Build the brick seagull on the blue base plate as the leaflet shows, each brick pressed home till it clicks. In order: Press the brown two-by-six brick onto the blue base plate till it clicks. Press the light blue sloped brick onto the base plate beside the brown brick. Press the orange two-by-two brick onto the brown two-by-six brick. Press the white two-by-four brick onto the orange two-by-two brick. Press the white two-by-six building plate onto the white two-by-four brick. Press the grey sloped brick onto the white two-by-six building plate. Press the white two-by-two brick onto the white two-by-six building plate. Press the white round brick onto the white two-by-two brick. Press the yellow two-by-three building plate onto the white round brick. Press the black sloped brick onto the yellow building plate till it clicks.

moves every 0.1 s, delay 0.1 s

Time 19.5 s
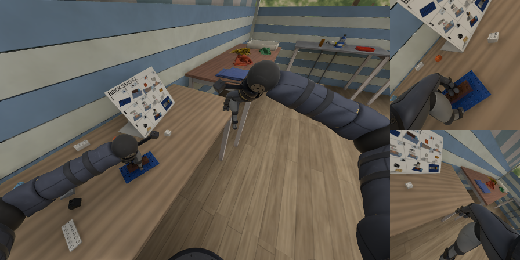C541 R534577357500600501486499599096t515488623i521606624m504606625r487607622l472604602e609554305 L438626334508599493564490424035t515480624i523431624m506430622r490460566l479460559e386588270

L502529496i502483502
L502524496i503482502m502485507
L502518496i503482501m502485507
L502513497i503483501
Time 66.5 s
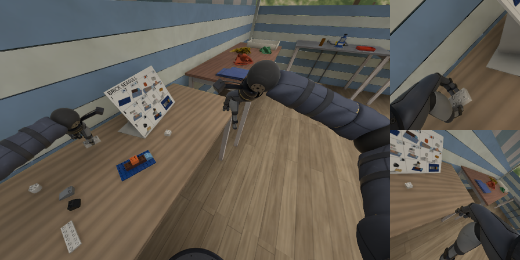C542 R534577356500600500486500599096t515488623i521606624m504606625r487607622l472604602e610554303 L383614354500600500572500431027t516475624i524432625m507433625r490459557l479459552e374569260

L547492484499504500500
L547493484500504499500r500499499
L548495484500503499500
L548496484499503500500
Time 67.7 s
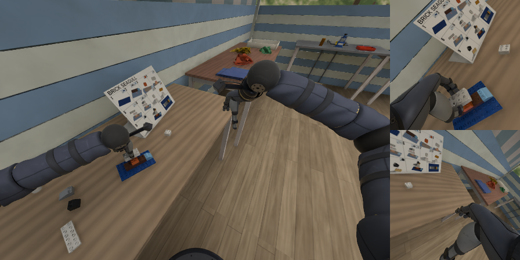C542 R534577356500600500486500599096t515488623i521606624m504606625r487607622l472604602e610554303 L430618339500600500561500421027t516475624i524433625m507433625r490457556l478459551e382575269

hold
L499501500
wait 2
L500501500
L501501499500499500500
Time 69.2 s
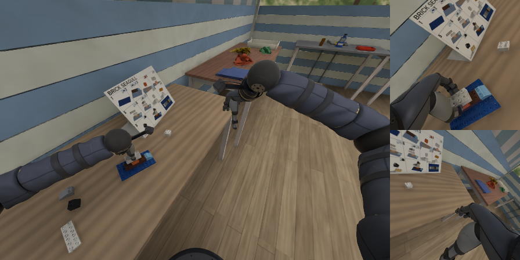C542 R534577356500600500486500599096t515488623i521606624m504606625r487607622l472604602e610554303 L430621339500600500562500421027t515475624i524433625m507433625r490457556l478459551e382577269

L500508500t503470489
L500509500500500500500m499514495r500499499
L500509499l500500499
L500512500
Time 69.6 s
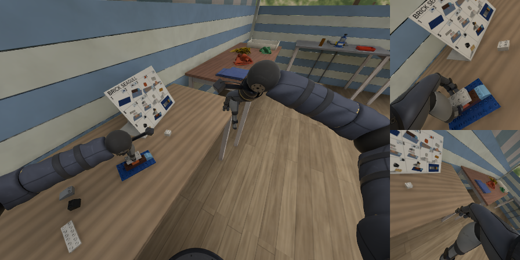C542 R534577356500600500486500599096t515488623i521606624m504606625r487607622l472604602e609554304 L430622340500600501562501421026t515474624i523433625m506433624r490457556l478459551e382578269

L499514500
L499516499
hold
hold
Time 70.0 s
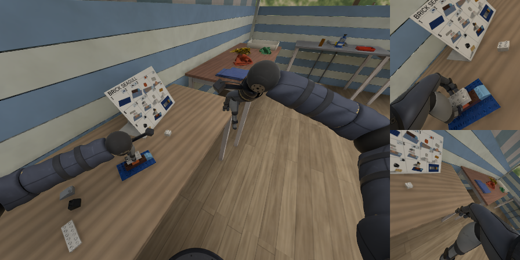C542 R534577356500600500486500599096t515488623i521606624m504606625r487607622l472604602e609554304 L430622340500600502562502421025t515474623i523434625m506433624r490457556l478459551e381578269

L499512500
L499508499
L499504499
L499501500t502477493i499511497m500511496
L500500500t501492498i500504499m500504499
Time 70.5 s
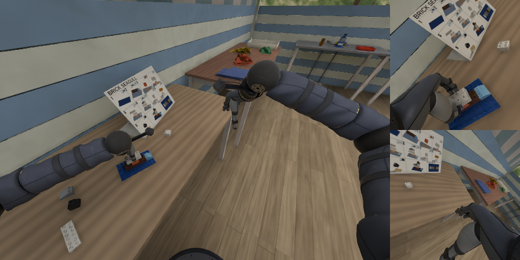C542 R534577356500600500486500599096t515488623i521606624m504606625r487607622l472604602e609554303 L430622339500600500562500421026t515474624i523433625m506433624r490457556l478459551e382578269

Lt500501500i500499500m500499500
L500500500t500502500i500498500m500498500
L500498499t500503500i500497500m500497500
L500494499t500503500i500496500m500496500e499495501
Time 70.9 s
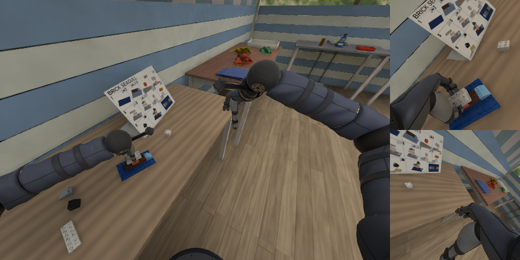C542 R534577356500600500486500599096t515488623i521606624m504606625r487607622l472604602e610554303 L430621339500600500562500421031t515477624i523431625m506431625r490457556l478459551e382578269

L499489500t500506500i500494500m500494500r500502504l501501503e498491502
L499485499
L499482497r500502507l501502506
L498482496m500498500r500501504l500501503
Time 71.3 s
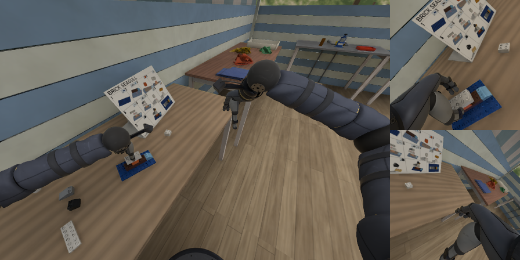C542 R534577356500600500486500599096t515488623i521606624m504606625r487607622l472604602e610554303 L430616339500600500562500421042t515482624i523425625m506425625r490459559l478460553e381574269

L498486496i500499501r500500504
L499492497r500500502l500500502
Lr500500502
L500500500t500500501r500500502
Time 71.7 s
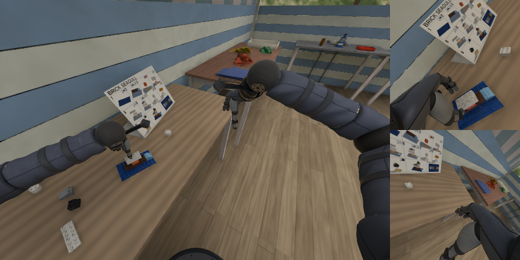C542 R534577356500600500486500599096t515488623i521606624m504606625r487607622l472604602e610554303 L429611337500600500562500421044t515483624i523424626m506424625r490459564l478461557e380573269

Ll500500502
Lr500501501
Lt500503501i499496501m500505499
Lt500512501i497486501m499517489
Lt500522500i495480500m499529471
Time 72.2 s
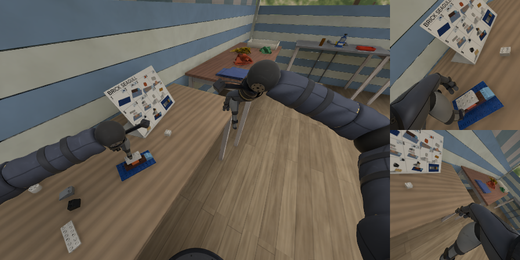C542 R534577356500600500486500599096t515488623i521606624m504606625r487607622l472604602e610554303 L429611337500600500562500421048t515487625i522418627m505431622r490460566l478461559e380573269

Lt501524498i495477497m500525460l501500500
Lt501518497i495484497m501514467
Lm501504480
Lt500503499
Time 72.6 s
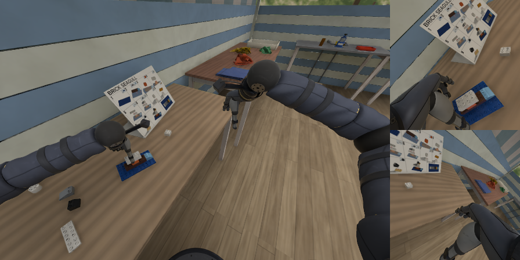C542 R534577356500600500486500599096t515488623i521606624m504606625r487607622l472604602e610554303 L429611337500600500562500421071t516511623i516395624m506456579r490460566l479461559e380573269

Lm500500495
L500500499500501500500t499496501i499509502
L498501495500505500500t499488501i499517499
L495502490501509499500t500485500i500516497
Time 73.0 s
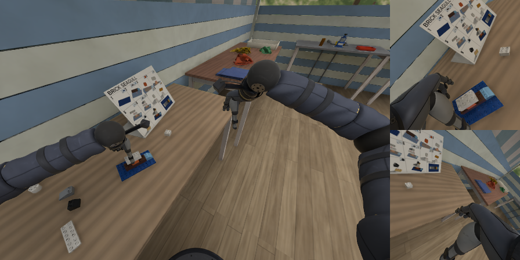C542 R534577356500600500486500599096t515488623i521606624m504606625r487607622l472604602e609554303 L428612336500600500558500418057t515504624i515408625m506456574r490460566l479461559e379572267

L491503483501513499500t500487497i500512490
L488504476501517499500t500490492i501512484
L486505470501518498500t501488484i501510487
L484504466501518498500t501490486i501503493
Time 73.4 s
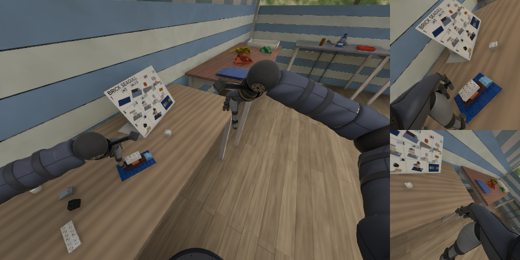C542 R534577356500600500486500599096t515488623i521606624m504606625r487607622l472604602e610554303 L424613327502600501539501408035t516489616i516423609m506456574r490460566l479461559e370569251

L483503465500518498500t500496491i500501498
L483503465500518499500t499501500i500501499
L484503465500518498500t499497502i500506499m500500499r500500499l500500499
L484503464500518498500t500498500i500501500m501500500r499500500l500500501
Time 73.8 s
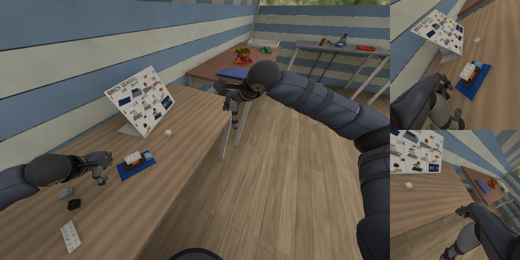C542 R534577356500600500486500599096t515488623i521606624m504606625r487607622l472604602e610554303 L417615311504600501512501401030t515485609i516425607m506456574r490460566l479461559e364558226

L483502464500518498500t501494497i501503499m500500498r500499498l500500499
L483503465500518498500t501500497i500497500m500500501r500500501l500500501
L484504466500518498500
L484504466500518498500t500502500i499497501e512471463
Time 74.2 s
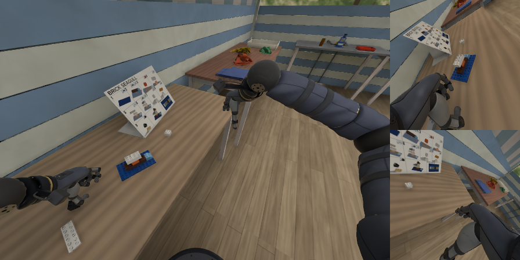C542 R534577356500600500486500599096t515488623i521606624m504606625r487607622l472604602e610554303 L410616293507600499481501402027t516483606i517424607m506456574r490460566l479461560e366543204

L484505468500517498500e512475470
L485506470500516498500e511480476
L485509470499516498500e510490480
L485512469499518499500e508501479
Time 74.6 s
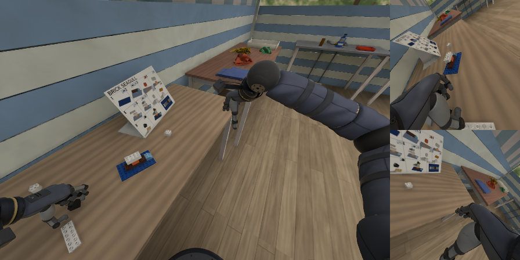C542 R534577356500600500486500599096t515488623i521606624m504606625r487607622l472604602e610554303 L404619281509600497461501408028t516483607i516423608m506456575r490460566l479461560e372534193

L488516472500518498500
L491520478500517498500
L494519486499514499500
L497514494499510499500
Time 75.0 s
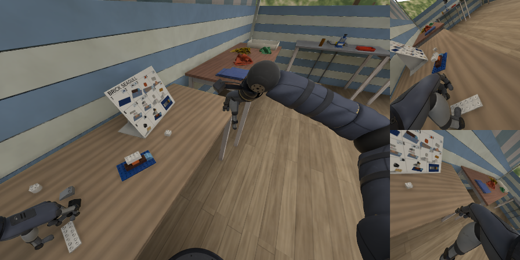C542 R534577356500600500486500599096t515488623i521606624m504606625r487607622l472604602e610554303 L400628271511599494439502421028t516483607i516423608m506456575r490460566l479461560e373539189

L499508498499506500500
hold
hold
L501506500
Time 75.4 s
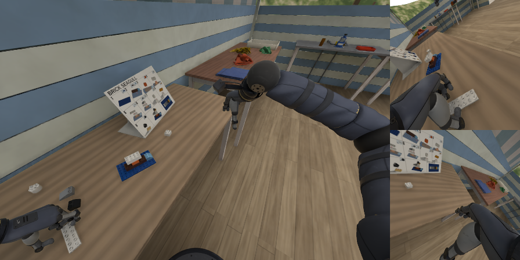C542 R534577356500600500486500599096t515488623i521606624m504606625r487607622l472604602e610554303 L399629271510599494436502423028t516483607i516423608m506456575r490460566l479461560e372540190

L501512500
L500516500
L500518500
L501515500
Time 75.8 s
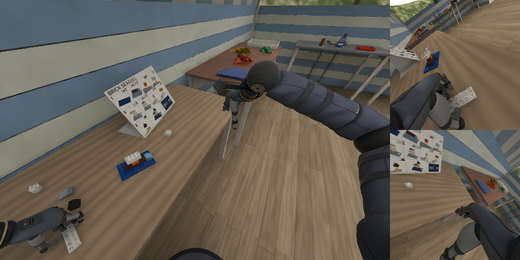C542 R534577356500600500486500599096t515488623i521606624m504606625r487607622l472604602e610554303 L400637270511599493436502423028t516483607i516423608m506456575r490460566l479461560e370542193

L500511500
L500507500
L500504500
L500503500t500495500i500504500
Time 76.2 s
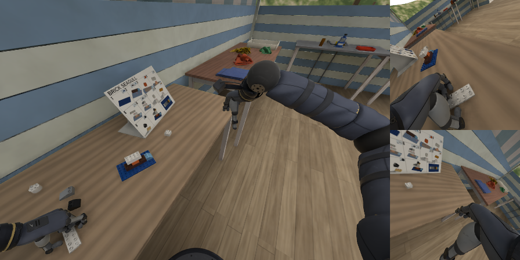C542 R534577356500600500486500599096t515488623i521606624m504606625r487607622l472604602e609554303 L399639271510599493437501423028t516483607i516423608m506456575r490460566l479461560e369543195

Lt501494500i501505500
L500503500i501505500
Lt500496500i500505500
Li500505500
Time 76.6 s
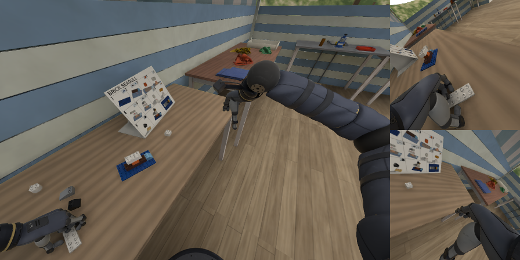C542 R534577356500600500486500599096t515488623i521606624m504606625r487607622l472604602e610554303 L399639271510599493437501423022t517479606i517429608m506456575r490460566l479461560e369543195

Li501505500
Lt500502500i501505500
Li501505500
Lt500500501i499500500
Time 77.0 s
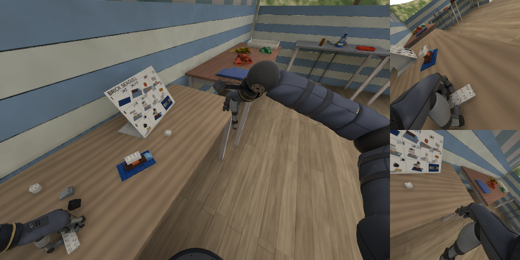C542 R534577356500600500486500599096t515488623i521606624m504606625r487607622l472604602e609554303 L399639271510599493437501423019t517480605i518436608m506456575r490460566l479461560e369543195

Lt500496500i500501499m500500498r500500498l500500499
Lm500500497r500500497l500500497
Lt500496500i500502499m500500497r500500497
Li501503499m500500497r500500497l501500497
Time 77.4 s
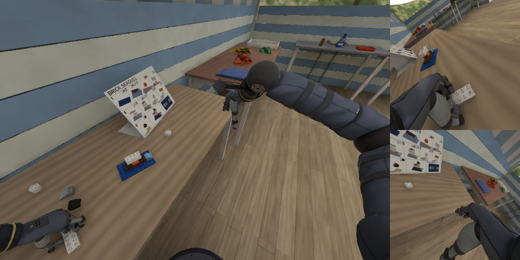C542 R534577356500600500486500599096t515488623i521606624m504606625r487607622l472604602e610554303 L399639271510599493437501423017t517477606i517434607m506456572r490460564l479461557e369543195

Lm500500497r500500497
Lm500500497l501499498
Lt499499500i500504499m500500497r500499498l500499498
hold
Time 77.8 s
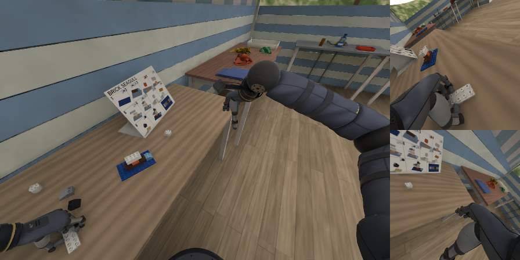C542 R534577356500600500486500599096t515488623i521606624m504606625r487607622l472604602e610554303 L399639271510599493437501423016t517476606i518433608m506456568r490460560l479460555e369543195

hold
L501500500m500500499r499499499
L501497500501499499500
L501493501501495499500
L501488502500491500500
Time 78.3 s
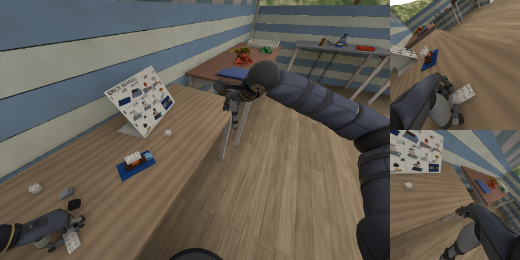C542 R534577356500600500486500599096t515488623i521606624m504606625r487607622l472604602e610554303 L400638271511599494439502421016t517476607i517434608m506456566r490459560l479460554e370542194

L503482506500487500500
L505477512500483500500
L508478519500482500500
L510480525500483500500
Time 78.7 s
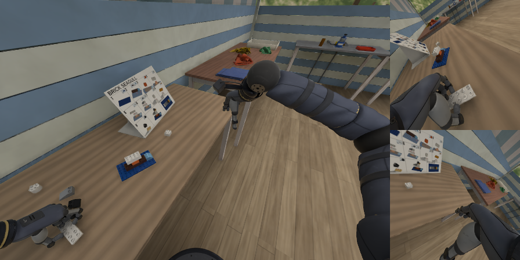C542 R534577356500600500486500599096t515488623i521606624m504606625r487607622l472604602e610554303 L401629276512599497459502409016t517476607i517434608m506456566r490459560l479460554e371536193

L512483526500485500500
L512486524500486500500e496495517
L511487524500486499500e495506513
L512487528500485499500
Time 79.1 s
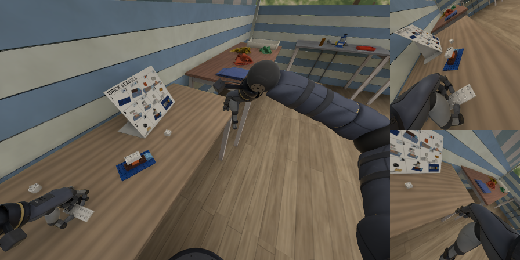C542 R534577356500600500486500599096t515488623i521606624m504606625r487607622l472604602e609554303 L407621288513599499482501402016t517476607i517434608m506456566r490459560l479460554e369534200

L513487532501482500500
L514487534501481500500
L513487535500481500500
L514489535500481500500
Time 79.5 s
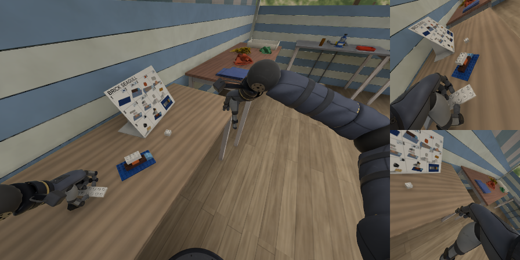C542 R534577356500600500486500599096t515488623i521606624m504606625r487607622l472604602e610554303 L413615304512599503510502401016t517476607i517434608m506456566r490459560l479460554e365548211

L515490535501482500500
L515492535500482500500
L515493535500481501500
L515495535500481501500
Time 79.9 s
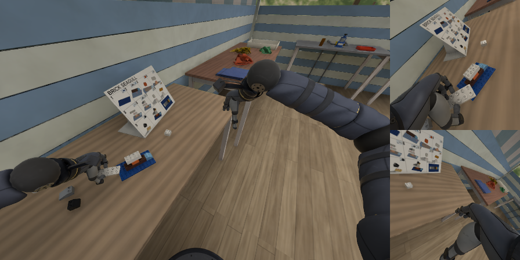C542 R534577356500600500486500599096t515488623i521606624m504606625r487607622l472604602e610554303 L418612318511599506534502406016t517476607i517434608m506456566r490459560l479460554e365563232

L515498535500482500500e518527555
L516503535500483500500e521522552
L515507532500485501500e523519547
L510513523500488501500
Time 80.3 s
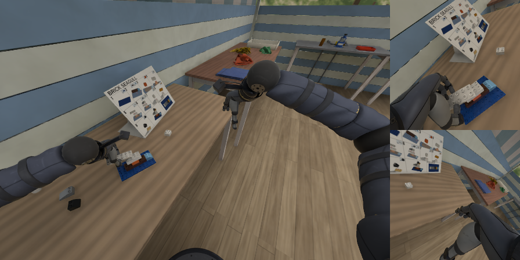C542 R534577356500600500486500599096t515488623i521606624m504606625r487607622l472604602e610554303 L425614334509599509558502419016t517476607i517434608m506456566r490459560l479460554e373574255

L506516513500492500500
L502514505
L500509500501499500500
L500504499
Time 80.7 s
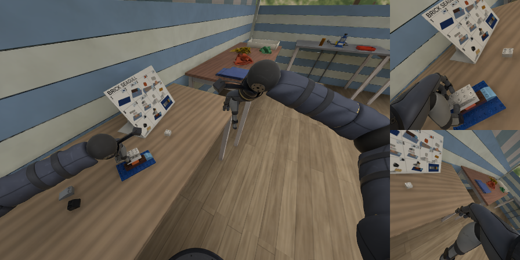C542 R534577356500600500486500599096t515488623i521606624m504606625r487607622l472604602e610554303 L426619337508599509563502422016t517476607i517434608m506456566r490459560l479460554e376578259

hold
hold
hold
L500501500
L500502500
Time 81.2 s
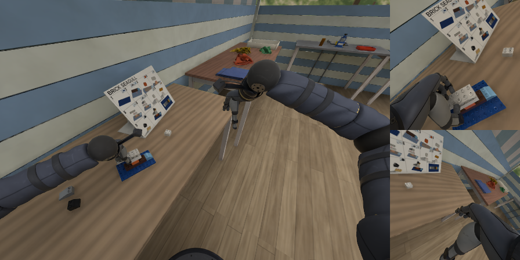C542 R534577356500600500486500599096t515488623i521606624m504606625r487607622l472604602e610554303 L426619337508599510563502422016t517476607i517434608m506456566r490459560l479460554e376578259

L500503499
L500503499
L500504500
L500504500
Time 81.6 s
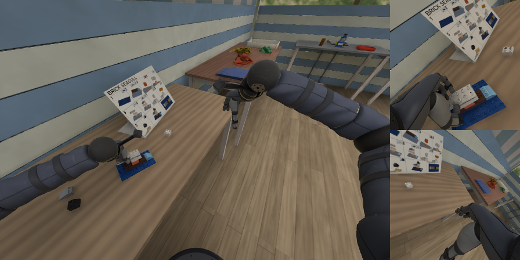C542 R534577356500600500486500599096t515488623i521606624m504606625r487607622l472604602e610554303 L426621337508599510563502422016t517476607i517434608m506456566r490459560l479460554e376579259

L500503500
L500504500
hold
hold
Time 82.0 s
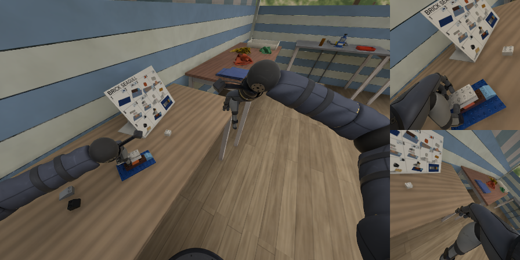C542 R534577356500600500486500599096t515488623i521606624m504606625r487607622l472604602e609554303 L426621337508599510563502422016t517476606i517434608m506456566r490459559l479460554e376579259

hold
Li500502500
Lt500500499i500501500
Lt500502500i500498500
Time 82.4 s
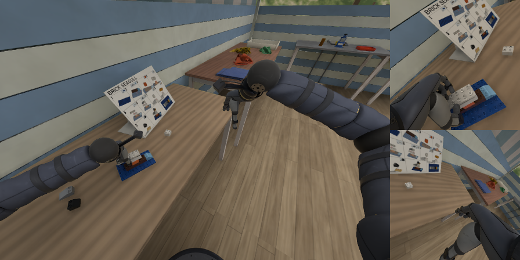C542 R534577356500600500486500599096t515488623i521606624m504606625r487607622l472604602e609554303 L426621337508599510563502422016t517476606i517433608m506456566r490459559l479460554e376579259

Lt500503501i500497500
Lt499505501i499496500
hold
Lt500501500i500496500m500500503r500500502l500500502
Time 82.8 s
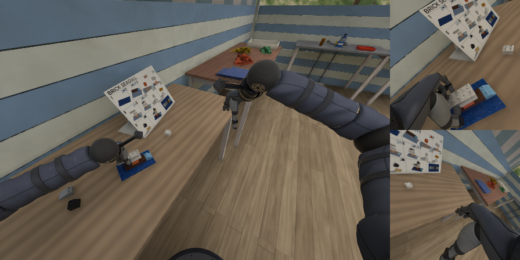C542 R534577356500600500486500599096t515488623i521606624m504606625r487607622l472604602e610554303 L426622337508599510563502422023t516481607i517429608m506456566r490459559l479460554e377579259

Lt501499500i500498499m500500505r500502503l500500503
Lm500500506r500502503
L500499499t500499500r500501503
L500496499m500500503l500500502
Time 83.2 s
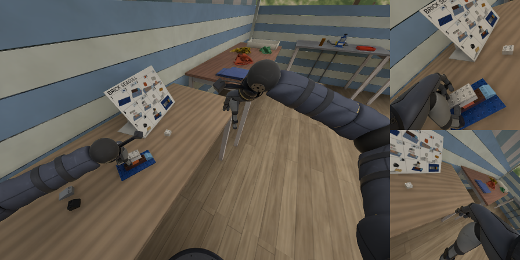C542 R534577356500600500486500599096t515488623i521606624m504606625r487607622l472604602e610554303 L426622337508599510563502422023t517480607i517427607m506456572r490461563l478460557e377579259

L500493500r500500502
L501491501499500501500t501495500i501505500r500499502l501501502
L503491502498500502500
L504493503498500503500i500505500
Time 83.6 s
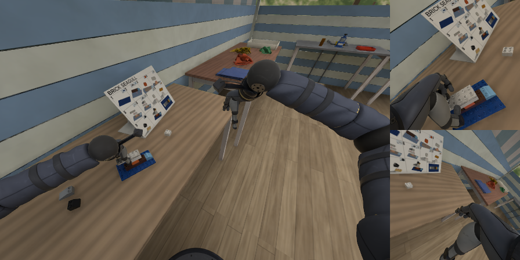C542 R534577356500600500486500599096t515488623i521606624m504606625r487607622l472604602e610554303 L427618337507599508563502422018t517476607i517431607m506456574r490460566l479461559e377578261

L505497504498500505500t500497500i500505500
L506500505497499505500i500505500
L507501505496499505500t500498500i501505500
L506501504497500505500t500497500i500505500
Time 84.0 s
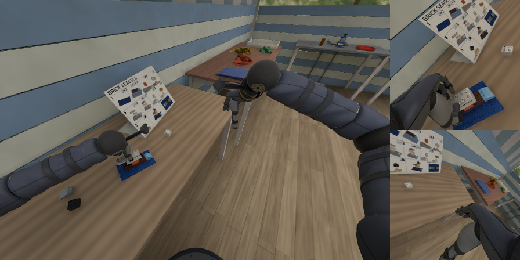C542 R534577356500600500486500599096t515488623i521606624m504606625r487607622l472604602e610554303 L429618339500600504563503423012t517473607i518437608m506456574r490460566l479461560e381579267

Lt500497500i500505500
Lt500496500i500505500
L499501499t500496500i500504500
L500502499t500496500i500503500
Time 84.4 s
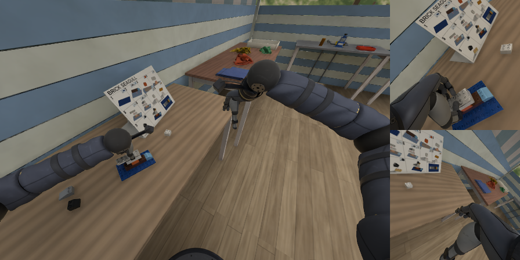C542 R534577356500600500486500599096t515488623i521606624m504606625r487607622l472604602e610554303 L429618339497600503563504422005t517469607i518442608m506456574r490460566l479461560e382579269

Lt500496500
L501503500t500496500i500501500
L500505500
L500507500t500501499i500502499
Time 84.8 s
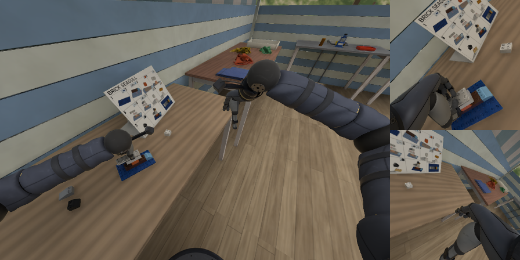C542 R534577356500600500486500599096t515488623i521606624m504606625r487607622l472604602e609554303 L429619339497600503563504422000t517464606i519444608m506456574r490460566l479461560e382580269

L500509500t501497497i501505497m500500498r500500498l500500499
L500511500t502493496i502509496m500500497r500500497l500500497
L500513499t502491496i502509496m500500497
L500514499t501494498m500500497r500500497l501500497
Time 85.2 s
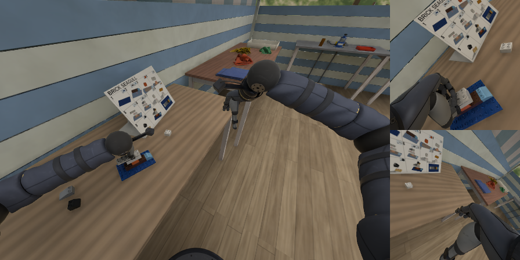C542 R534577356500600500486500599096t515488623i521606624m504606625r487607622l472604602e609554304 L429621340498600504563505422000t518460603i521449604m506456571r490460563l479461557e382581269

L500515499t501495499i500503500m500500497r500500497
L500517499t500497500i498502501m500500497l501499498
L499519499t500498501i498501502m500500497r500500497l500500498
L498522499m500500497l500500498
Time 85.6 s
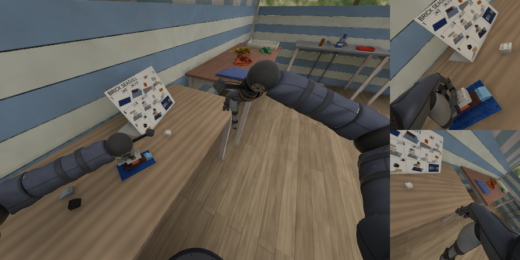C542 R534577356500600500486500599096t515488623i521606624m504606625r487607622l472604602e609554304 L429621341498600505563506422000t517461602i520449603m506456567r490460560l479460554e382581269

L497525499t501498502i500500502m500500497r500499497l500500498e501504498
L498527499i500501502m500500497l500499498
Lt501497502m500499498
Lt501495501i500504502m500499498r500499499l500499499
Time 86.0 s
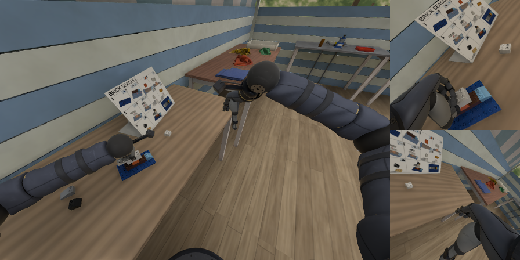C542 R534577357500600500486499599096t515488623i521606624m504606625r487607622l472604602e609554305 L429622341498600506563506422000t517461600i520449602m506455563r490459557l478459552e382581269

Lt501494501l500499499
Li500505501r500499499
L497523499r499499499
L497517499r499499499
L497510499i500504502m500500501r500499500
L497504499t501499503i499499504m500501505r500501504l501501503
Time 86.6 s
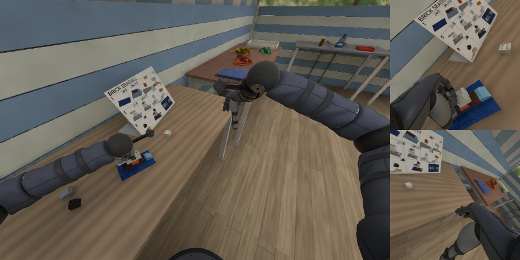C542 R534577356500600500486500599096t515488623i521606624m504606625r487607622l472604602e609554304 L430621340498600504563505422000t517461602i520449603m506455563r490458556l478458551e382581268

L498499499t500504504i498493504m500501510r500502508l501502507
L498496499t500506504i498490504m500500507l500502505
L499494499i498490503m500500503
L500492500t500503501i499495502m500500502r500500502l500500502
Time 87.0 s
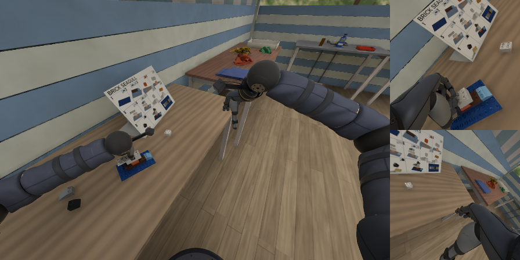C542 R534577356500600500486500599096t515488623i521606624m504606625r487607622l472604602e610554303 L429620339498600503563504422002t517465606i518440608m506456571r490460564l478461557e383580268

L500491500i500499500m500500502r500500502
L500490500i500501500m500500502r500500502
L499488499m500500502l501500501
L498484499
